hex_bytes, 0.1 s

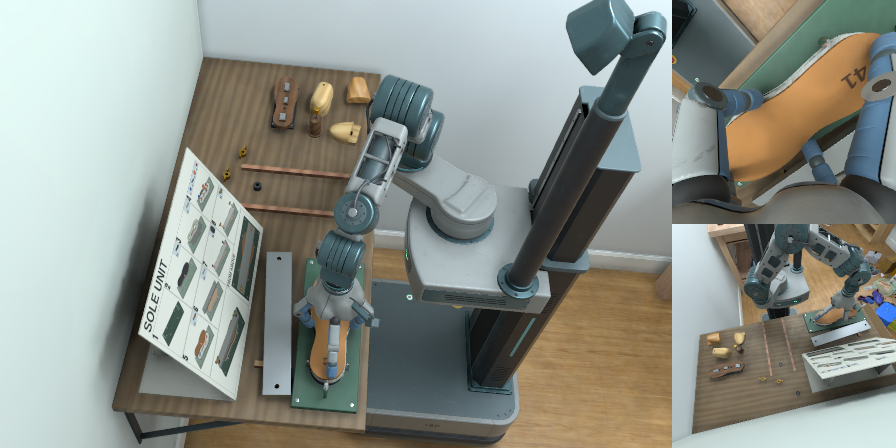R 81 1311 691, 0 100 0, -100 0 1, 69, tips 0 -44 157, 114 0 146, 0 44 157, -114 0 146. Base. Camera 1357, 5 81 58, 100 -7 0

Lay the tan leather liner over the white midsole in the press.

7FB7F681E800800800A8A800800800800800800800800800800800800800800800
